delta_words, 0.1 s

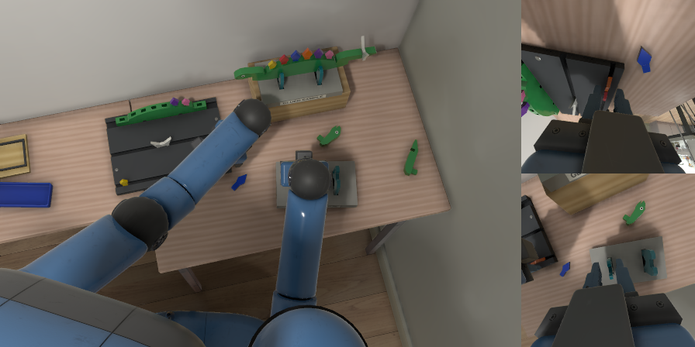R 97 1231 419, -1 92 40, 100 0 1, 28. L -97 1286 458, -40 91 -9, 21 0 -98, 26. Base. Camera 1336, 1 95 32, 100 -1 0

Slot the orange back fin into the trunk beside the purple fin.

R right 0 L right 1 down 7 away 1 tipaway 0 B500500500
